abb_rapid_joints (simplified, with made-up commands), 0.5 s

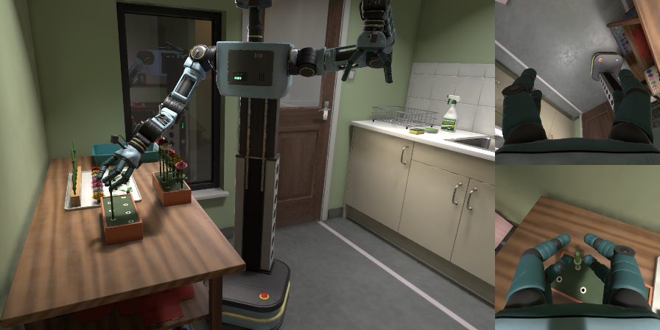R joints 29 18 -25 68 -12 -55 145, 670 -313 199, 68 -34 -64, -45 -89 0, 18, tips 19 -17 131, 19 17 131, -19 17 131, -19 -18 131. L joints 127 79 -100 95 -81 116 -73, 406 451 547, 0 0 -100, 0 -100 0, 112, tips 19 66 131, 19 -66 131, -19 -66 131, -19 66 131. Torso joints 880. Base. Camera 1543 379 578, -93 -24 -29, -26 96 3
T_ROB_R: MoveAbsJ [29.0,17.6,-25.5,68.2,-12.3,-54.9,145.1], v10, fine, tool0;
T_ROB_R: g_MoveTo 18.2;
T_ROB_R: Set_thumb [18.6,-17.4,131.1];
T_ROB_R: Set_index [18.6,17.0,131.1];
T_ROB_R: Set_middle [-18.6,17.5,131.5];
T_ROB_R: Set_ring [-18.6,-17.7,131.5];
T_ROB_L: MoveAbsJ [127.2,79.4,-100.0,94.5,-80.7,115.9,-73.4], v10, fine, tool0;
T_ROB_L: g_MoveTo 111.7;
T_ROB_L: Set_thumb [18.6,66.1,131.0];
T_ROB_L: Set_index [18.6,-66.1,131.0];
T_ROB_L: Set_middle [-18.6,-66.1,131.0];
T_ROB_L: Set_ring [-18.6,66.1,131.0];
Set_torso [880.5];
Set_base [0.0,0.0,0.0];

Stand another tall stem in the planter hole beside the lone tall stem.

T_ROB_R: MoveAbsJ [28.9,18.7,-24.6,73.2,-10.4,-59.1,142.7], v40, fine, tool0;
T_ROB_R: g_MoveTo 21.5;
T_ROB_R: Set_thumb [18.6,-18.6,131.1];
T_ROB_R: Set_index [18.6,18.8,131.1];
T_ROB_R: Set_middle [-18.6,19.2,131.4];
T_ROB_R: Set_ring [-18.6,-19.5,131.4];
Set_base [-0.2,-0.1,0.0];
